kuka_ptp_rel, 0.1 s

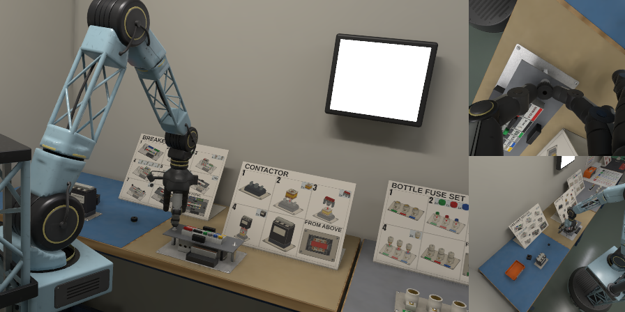R joints -5 18 8 124 -4 39 -35, 564 101 101, 0 0 -100, 64 77 0, 18, tips 0 -25 175, 30 99 175, 0 16 177, -30 97 176. Torso joints 489. Base. Camera -426 -976 680, 74 63 -23, 66 -74 11

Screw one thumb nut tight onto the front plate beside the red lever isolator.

PTP_REL {A1 -0.05, A2 0.26, A3 -0.03, A4 0.12, A5 -0.08, A6 -0.37, A7 0.09}
GRIP(3.0)
